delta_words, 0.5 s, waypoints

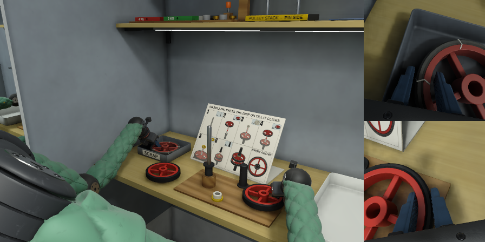R 373 647 1034, 4 69 72, 100 0 -6, 21. L -154 652 1568, 39 74 55, 81 1 -59, 31. Base. Camera 680, 0 31 95, 100 2 0

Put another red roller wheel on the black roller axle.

R left 21 up 134 away 7 tipaway 0 close 20 L up 52 near 28 cw 1 B500500500
